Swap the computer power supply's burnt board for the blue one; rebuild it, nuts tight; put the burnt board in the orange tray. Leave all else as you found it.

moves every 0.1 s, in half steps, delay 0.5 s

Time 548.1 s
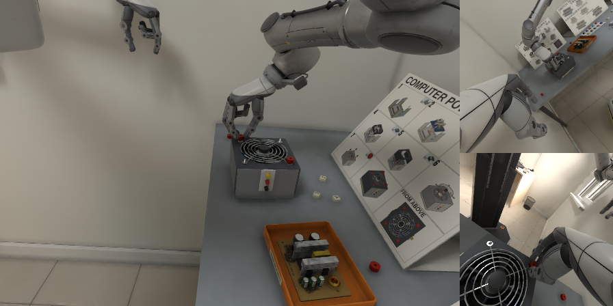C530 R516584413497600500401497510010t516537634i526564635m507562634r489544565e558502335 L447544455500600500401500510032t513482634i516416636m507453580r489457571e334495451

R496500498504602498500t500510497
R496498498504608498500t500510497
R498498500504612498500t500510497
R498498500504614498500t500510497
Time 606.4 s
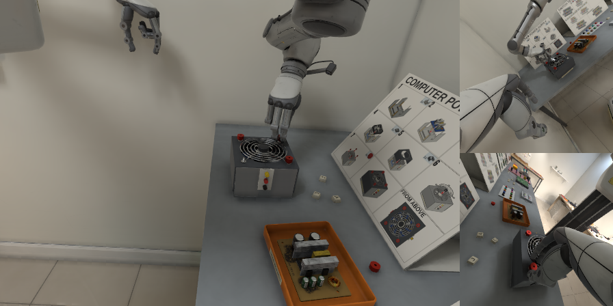C530 R542584415498600496454495411023t515531635i526570635m507570635r489543571e539502363 L447544455500600500401500510032t513482634i516416636m507453580r489457571e334495452

R498498496500530500500t501511497i499498498m499498498r500500497
R500498496500552500500t501508498i500499499
R500498494500576500500t501508498r500500497
R500498492502594500500t500508498i500498500m500498499r500500497e551506438
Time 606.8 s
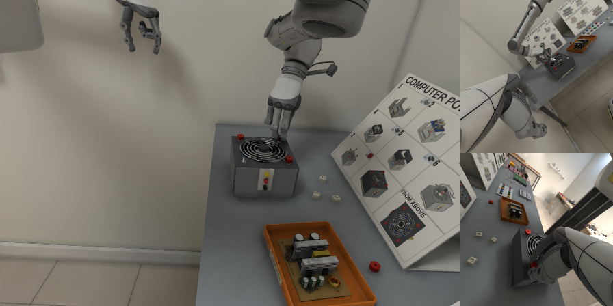C530 R542584415498600496451496413014t516535635i526564636m507565636r489543571e539503362 L447544455500600500401500510032t513482634i516416636m507453580r489457571e334495452

R500498492502606500500t500509497i499497499r500500497e562508412
R500498494502610502500t500510497i499496499m500497499r500500497e562512396
R500498494502610502500t500510497m500496499r500501497
R500498494502610502500t500510498r500501497
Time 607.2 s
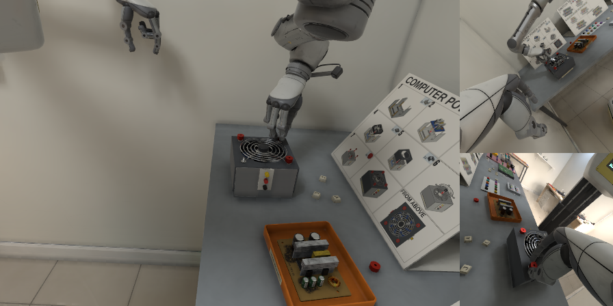C530 R542584415497600496433496426011t516536634i525563634m506564635r489544569e541504360 L447544455500600500401500510032t513482634i516416636m507453580r489457571e334495452

R500498494504610502500t500510498r500501497e543506380
R502498494504612500500t500509497i499495498r500501498
R500498494504606500500t500509497r500501498
R498500496504596502500t500508497m500495498r500501499e501534416
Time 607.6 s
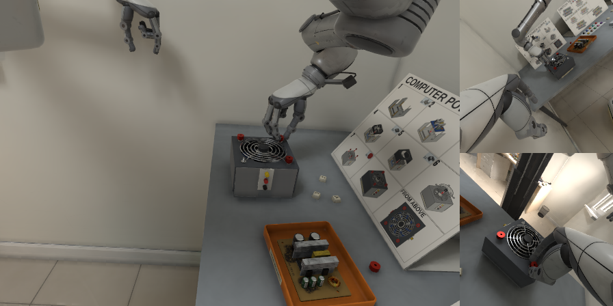C530 R542585415497600498401497488010t516537634i525563635m506564634r489544565e553505343 L447544455500600500401500510032t513482634i516416636m507453580r489457571e334495451

R496498498506592502500t499508498r500501499
R494498498504596500500t499508498e451610432
R494498498504600498500t499509497m500496498
R498498498504606498500t500509497
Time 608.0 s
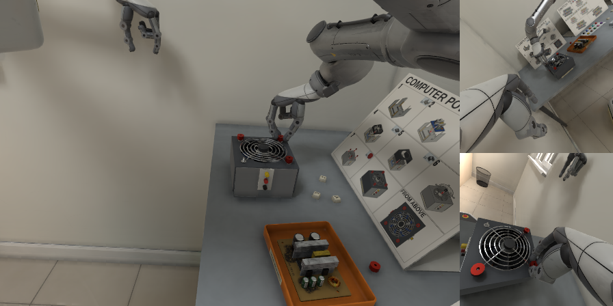C530 R543585415498600500422498562010t517538634i526564635m507564635r489545562e562505319 L447544455500600500401500510032t513482634i516416636m507453580r489457571e334495451

R498498498504608498500t499509497
R498498498502610496500t499509497
R500498500500612496500t499509497e401584564
R500498500500612496500t499509497
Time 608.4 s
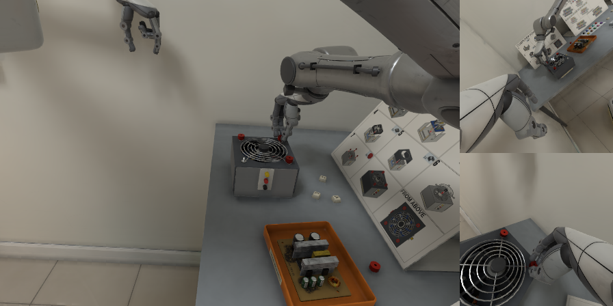C530 R542584415499600502478498598010t516538634i526563635m507564635r489546560e559517304 L447544455500600500401500510032t513482634i516416636m507453580r489457571e334495452

R500498498500606496500t499509497
R498498498498588496500t499510497e427526585
R498498498498566498500t499510497
R498496496498538498500t499509498
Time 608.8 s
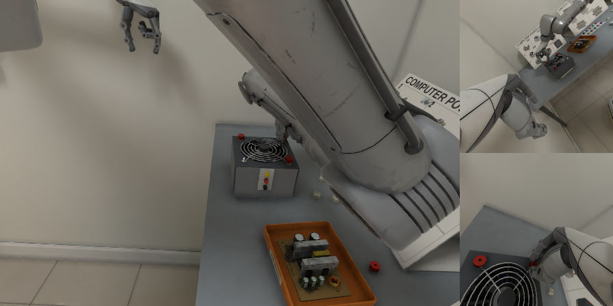C530 R542584415501600503552497585010t516538634i526564635m507564635r489546560e540542303 L447544455500600500401500510032t513482634i516416636m507453580r489457571e334495452

R500496496t499509498
R500498496t499509498
Rt499509497
R500498496500496500500t499506498i499496499m500498499
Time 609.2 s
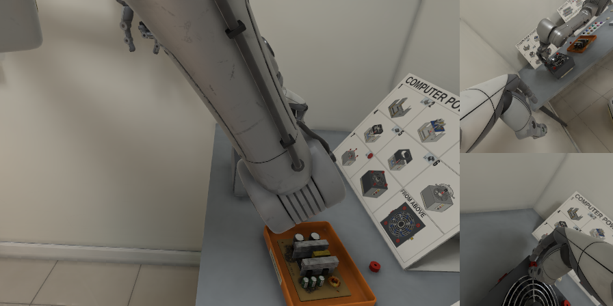C530 R542584415503600502596496529010t516537634i526563634m507564634r489546560e522552319 L447544455500600500401500510032t513482634i516416636m507453580r489457571e335495452

R500494496500482500500t500502500i500499500m500499500
R500492496500464500500t500499500i500501500m500501500
R502492496500432500500t500499500e560480440
R502496496500404500500t500499500i500501500m500501500e585464417
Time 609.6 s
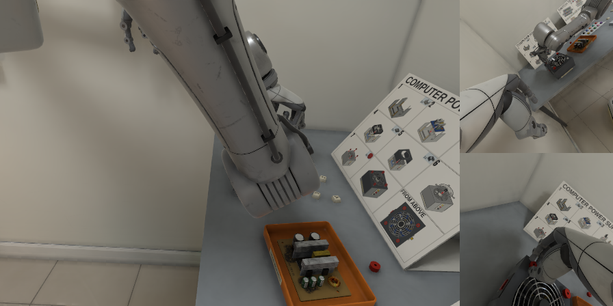C530 R542584415504600501599496513010t516538634i526564635m507564634r489546560e518553324 L447544455500600500401500510032t513482634i516416636m507453580r489457571e335495452

R502498496502392502500t500498500i500502500m500502500
R500498496502390502500t499496500i500504500m500504500
R500498498502388502500i500503500e598414442
R498498498502388502500t499496500r500499503
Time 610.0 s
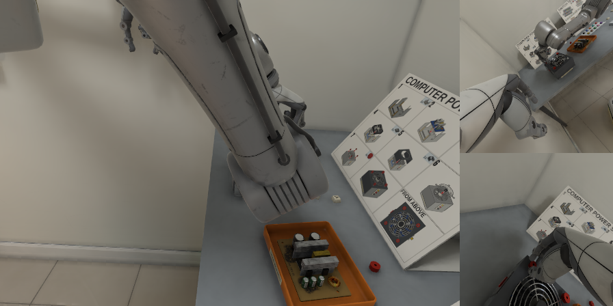C530 R542584415504600501597496525011t516537635i526564635m507564635r489546560e521552321 L447544455500600500401500510032t513482634i516416636m507453580r489457571e335495452

R500496496502390504500m500502501r500499506
R500494496502392506500i500501501r500499506
R504494496502400506500r500499506
R508496498500408504500i500501500r500499504e541398570
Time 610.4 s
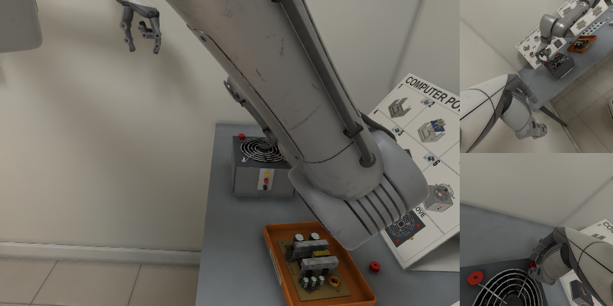C530 R542584415503600502556496583016t516535634i526566635m507566635r489546560e539543305 L447544455500600500401500510032t513482634i516416636m507453580r489457571e335495452

R506494500500410502500r500499504
R498492500500404504500
R496490500500398504500i500501500
R494494500500394504500
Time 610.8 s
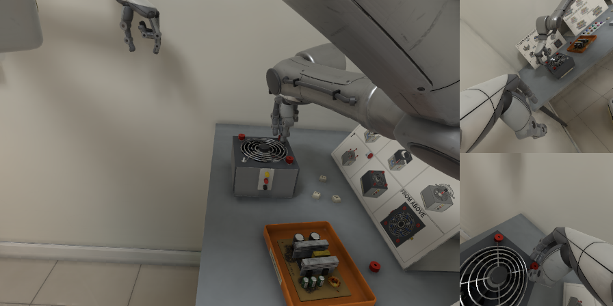C530 R541584415501600503479497598022t515531634i526569635m507570635r489545565e558519303 L447544455500600500401500510032t513482634i516416636m507453580r489457571e334495452

R494496502498390502500
R494496502498388500500r500500501e440488640
R496494500496390500500
R498494498496390498500
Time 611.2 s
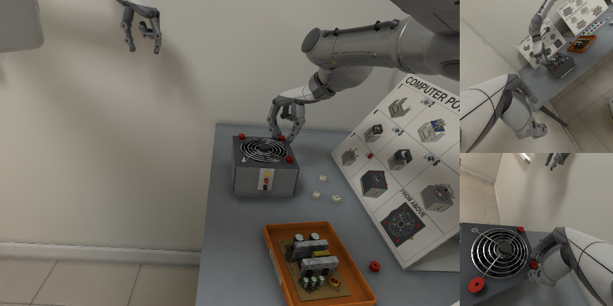C530 R543584414498600503423497564023t515531634i526569635m507570636r489544570e563505317 L447544455500600500401500510032t513482634i516416636m507453580r489457571e335495452

R496496498498388498500
R496498498498388498500e430488587
R498498498496410498500
R500496498498450498500
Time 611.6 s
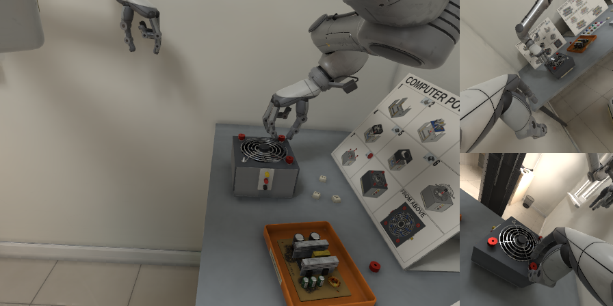C530 R542584415496600501400496492023t515531634i526570635m507570636r489544571e555505340 L447544455500600500401500510032t513482634i516416636m507453580r489457571e334495452

hold
hold
R498498496
R498500498t501504500i500498500m500496500
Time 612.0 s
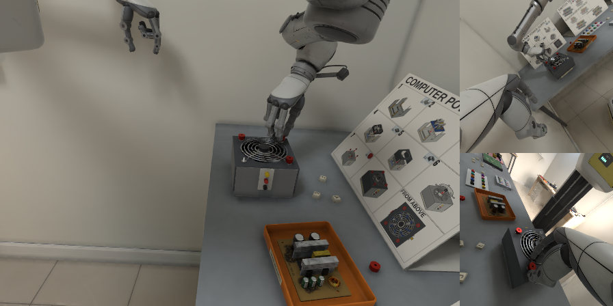C530 R542584415496600498436496424023t515531634i526570635m507570636r489544572e542503359 L447544455500600500401500510032t513482634i516416636m507453580r489457571e334495452

R498502498500502498500t501506500i500496500m500495500
R500502498500506498500i500496500m500494500
R500502498500506500500t501505500i500496500m500494500
R500500496500508500500t500499500i500496500
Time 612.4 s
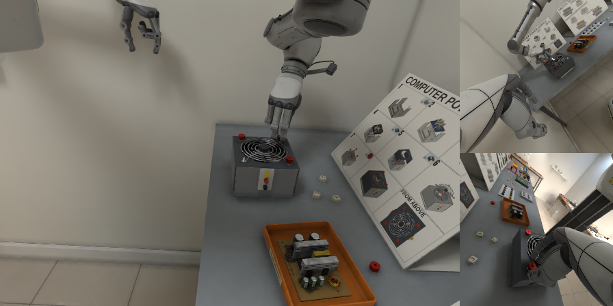C530 R542584415497600496454496411023t515531634i526570635m507570636r489544572e539502362 L447544455500600500401500510032t513482634i516416636m507453580r489457571e334495452

R500498496500510500500i500496500
R500498494500522500500t500503499i499500500
R500498496500544500500t501508498i499499499m500497498r500500499
R500498496502568500500t501512497i499497498m500495497r500500497
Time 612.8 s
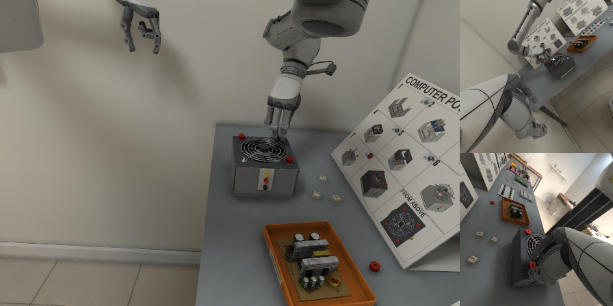C530 R542584415498600496452496412015t516535635i526567635m507565636r489544572e539502363 L447544455500600500401500510032t513482634i516416636m507453580r489457571e334495452

R500498494502590500500t501514496i499495498m499494497e546506446
R500498492502604502500t501513496r500500497
R500496492502610502500t501513496m500496499r500500497
R500498492502610502500t501513496m500498499r500500497e563512386
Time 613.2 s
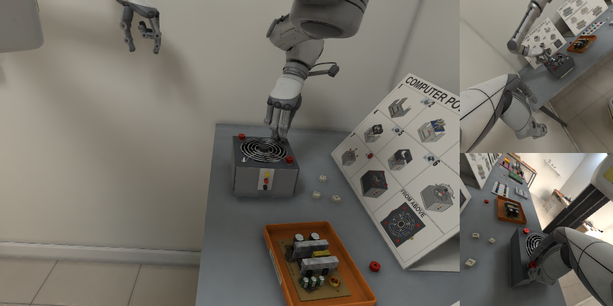C530 R542584415498600496444496417013t516534635i526564636m507562636r489544572e539503362 L447544455500600500401500510032t513482634i516416636m507453580r489457571e334495452

R500498494502610502500t501513497r500500497e557506384
R498498494502610502500t501512497r500501497
R498498496504612502500t501512496r500501497
R498498496504606500500t500512496r500501497
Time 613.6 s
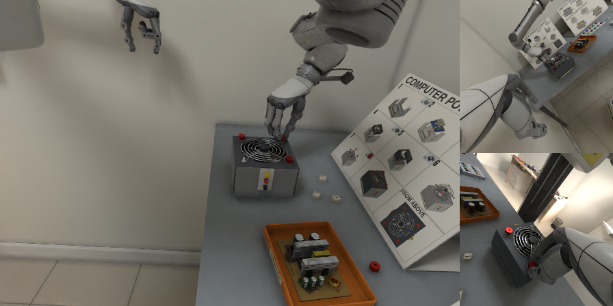C530 R542585416497600498407497463009t516536634i525564635m506559634r489544569e548504351 L447544455500600500401500510032t513482634i516416636m507453580r489457571e334495451

R496498496504596502500t500512496i499494498r500501497e509518414
R494498496504590502500t500511497e487558423
R492498498504592500500t500511496r500501498
R492498500504596498500t500511496
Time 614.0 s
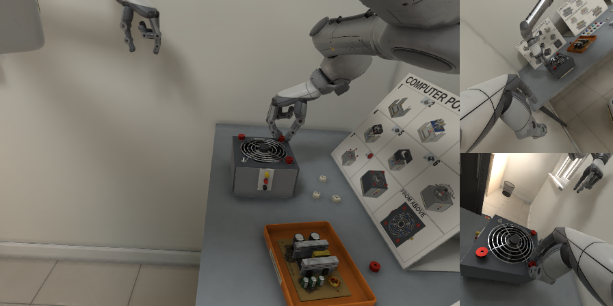C530 R543585415497600500408498540009t516537635i525564635m506560634r489544565e560505327 L447544455500600500401500510032t513482634i516416636m507453580r489457571e334495451

R494498500506602498500t500511497m500498500
R496498500504606498500t500512497
R496496500502610496500t500512497
R498498502502612496500t500512496
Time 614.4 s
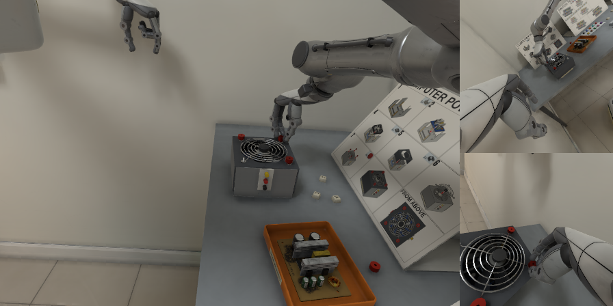C530 R543585415498600501457498590009t516537634i526565635m506560634r489546561e563509308 L447544455500600500401500510032t513482634i516416636m507453580r489457571e334495452

R498498502500610496500t499512496
R498498502500610498500t499512496e404554592
R498498500498596496500t499512496
R498496500498578496500t499512496
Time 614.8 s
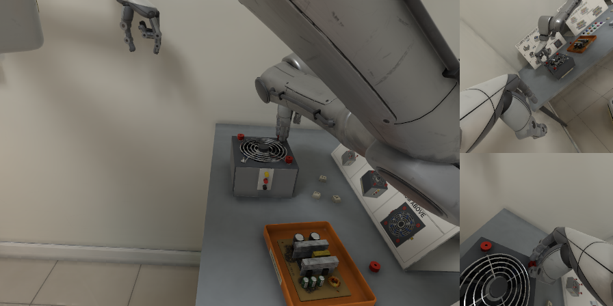C530 R543585415500600503527497596009t516537634i526564635m506560635r489546560e549533301 L447544455500600500401500510032t513482634i516416636m507453580r489457571e334495452

R498496498498548498500t499512496
R500498498498520498500t499512496i499495499
Rt499511497
Rt498508498i499496499m500499500
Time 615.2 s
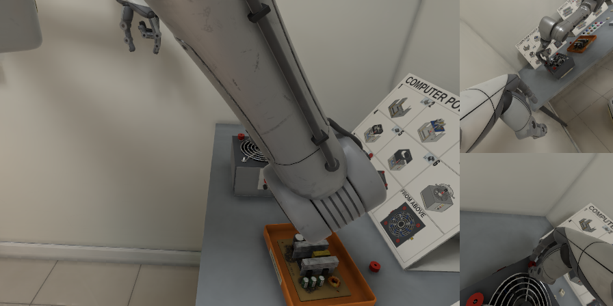C530 R543585415502600503587497549009t516537634i525564635m506559635r489546560e528550314 L447544455500600500401500510032t513482634i516416636m507453580r489457571e335495452

Rt499508498
R500496498500490500500t499504499i500498500
R500492498500474500500t500501500i500501500m500500499
R502492498502444500500t500500499m500501500e552484450
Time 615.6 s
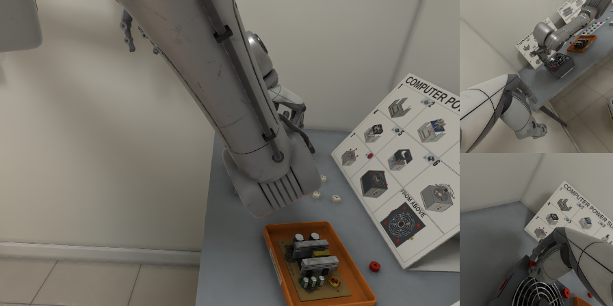C530 R542585415504600501599496513009t516537634i526564635m506560635r489546560e519552324 L447544455500600500401500510032t513482634i516416636m507453580r489457571e335495452

R502494498502414500500t500499500e579470423
R502498496500396500500i500502500m500502500
R500498494500390502500t500498500i500503500m500503500
R500498496502388502500t499495500i500506500m500507500r500499502e597420434
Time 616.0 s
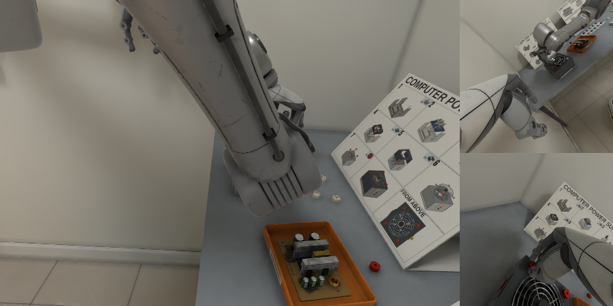C530 R542584415504600500599496516010t516537634i526564635m506560636r489546560e519552324 L447544455500600500401500510032t513482634i516416636m507453580r489457571e335495452

R500498498502388504500t499496500i500504500m500508500r500499506
R500498496502390504500i500502500r500499506
R500496496502394504500r500499506
R502494496502400504500r500499505
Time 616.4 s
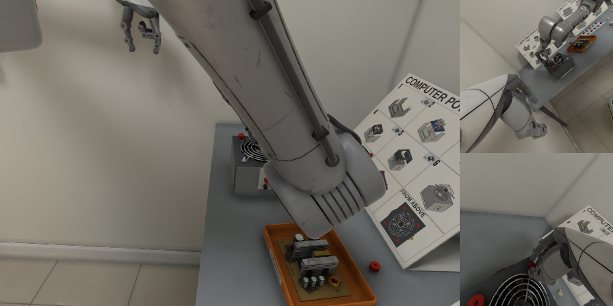C530 R543584415504600502569496572013t516535634i525566635m506561635r489546560e538544307 L447544455500600500401500510032t513482634i516416636m507453580r489457571e335495452

R506496496500408504500r500499505e553382564
R506496498500412504500
R502494500500408504500
R496492500500402504500
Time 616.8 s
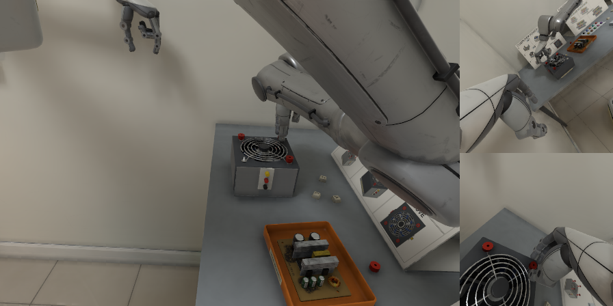C530 R542584415502600503507497600023t515531634i525570635m506569635r489545565e552528301 L447544455500600500401500510032t513482634i516416636m507453580r489457571e334495451

R494492500498394504500
R494494500498390502500
R496496502498390502500
R496498500496390500500
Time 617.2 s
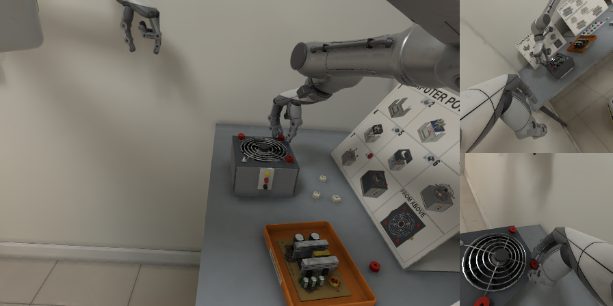C530 R543584415499600503442497582023t515531634i525570635m506570635r489544571e564506311 L447544455500600500401500510032t513482634i516416636m507453580r489457571e335495452

R496496498496388498500e425484631
R496496498496388498500
R496496498498388498500
R496498496498394498500e441492572
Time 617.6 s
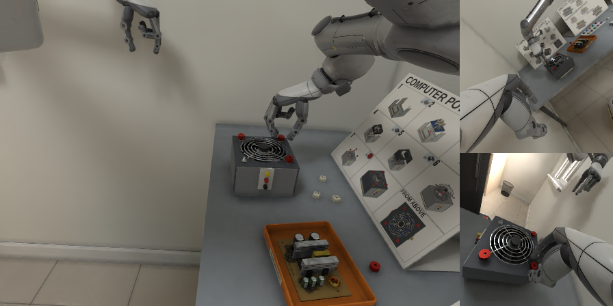C530 R543584415496600502402496522023t515531634i525570635m506570635r489544571e559505331 L447544455500600500401500510032t513482634i516416636m507453580r489457571e334495451

R498496496496430498500
R500496496496470498500
R500498496
hold
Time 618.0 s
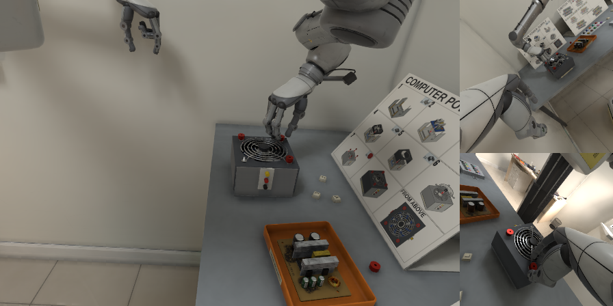C530 R543584415496600499416496446023t515531634i525570635m506570635r489544571e546503354 L447544455500600500401500510032t513482634i516416636m507453580r489457571e334495451

hold
hold
hold
R496498496
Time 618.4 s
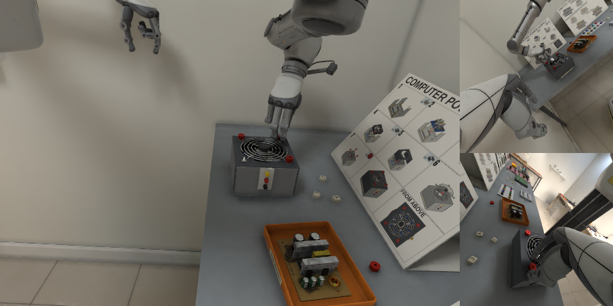C530 R543583415497600496453495412023t515531634i525570635m506570635r489544571e539502363 L447544455500600500401500510032t513482634i516416636m507453580r489457571e334495452

hold
hold
hold
R500500496500502500500t501504500i500498500m501497500
